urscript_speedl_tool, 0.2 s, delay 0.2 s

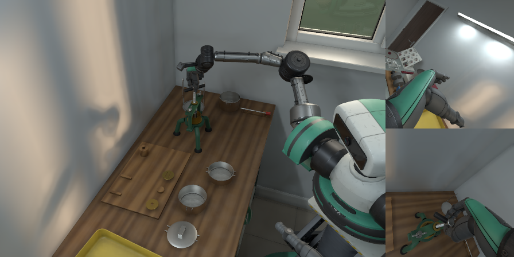R 6 778 1193, 4 100 0, -40 2 92, 14, tips 14 34 123, 23 61 125, 6 63 125, -11 43 56, -22 42 51. L 126 528 307, -73 4 68, 68 15 72, 96, tips 15 12 123, 21 -106 124, 4 -106 125, -13 -107 122, -28 -104 102. Base. Camera 1068, 0 64 76, 100 0 0

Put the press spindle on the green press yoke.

speedl(in_tool([0.000, 0.000, 0.000, 0.03, 0.02, 0.00]), a=5) # right
rq_move(208) # right
set_thumb([0.000, -0.016, 0.001]) # right
set_index([0.001, 0.019, 0.002]) # right
set_middle([0.000, 0.017, 0.002]) # right
set_ring([0.000, 0.000, 0.000]) # right
set_little([0.000, 0.000, 0.000]) # right
speedl(in_tool([0.000, 0.000, 0.000, 0.00, 0.00, 0.00]), a=5) # left
rq_move(0) # left
set_thumb([0.000, 0.000, 0.000]) # left
set_index([0.000, 0.000, 0.000]) # left
set_middle([0.000, 0.000, 0.000]) # left
set_ring([0.000, 0.000, 0.000]) # left
set_little([0.000, 0.000, 0.000]) # left
set_base([0.000, 0.000, 0.00])
